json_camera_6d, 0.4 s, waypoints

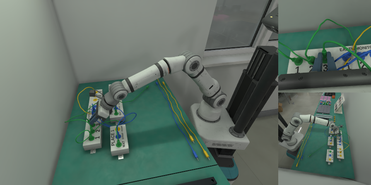R -240 144 748, -65 68 34, -18 -57 80, 12. Base. Camera 1424, -1 -81 -59
{"arm": {"position": [-0.240, 0.144, 0.748], "rotation": [-0.736, -0.463, -0.493, -0.178, -0.571, 0.801], "gripper": 0.012}, "base": [0.000, 0.000, 0.000]}

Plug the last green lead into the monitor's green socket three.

{"arm": {"position": [-0.230, 0.146, 0.752], "rotation": [-0.745, -0.453, -0.490, -0.178, -0.572, 0.800], "gripper": 0.000}, "base": [0.000, 0.000, 0.000]}
